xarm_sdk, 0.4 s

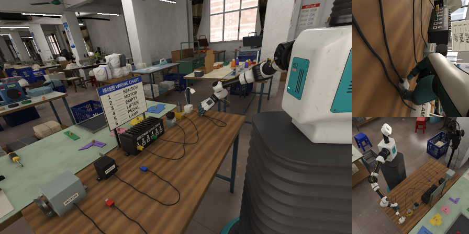R 370 -638 23, 52 -34 -78, 55 84 0, 12, tips 15 27 125, 15 65 126, 6 43 74, -10 41 66, -21 39 59. Base. Camera 331 511 563, 19 -88 -43, -98 -17 -9
arm.set_servo_cartesian([370.4, -638.4, 22.9, 179.9, 38.4, 146.6])
arm.set_gripper_position(111)
arm.move_thumb(15.0, 26.6, 125.0)
arm.move_index(15.3, 64.9, 126.0)
arm.move_middle(6.1, 43.3, 74.5)
arm.move_ring(-10.0, 40.6, 65.9)
arm.move_little(-21.1, 39.1, 59.5)
base.move(0.0, 0.0, 0.0)

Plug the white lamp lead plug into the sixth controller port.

arm.set_servo_cartesian([372.5, -639.1, 12.2, 179.9, 38.5, 146.0])
arm.set_gripper_position(0)
arm.move_thumb(15.9, 39.2, 122.0)
arm.move_index(17.2, 50.6, 123.0)
arm.move_middle(6.1, 43.3, 72.5)
arm.move_ring(-10.0, 40.6, 64.9)
arm.move_little(-21.1, 39.1, 58.5)
base.move(0.0, -0.1, 0.0)
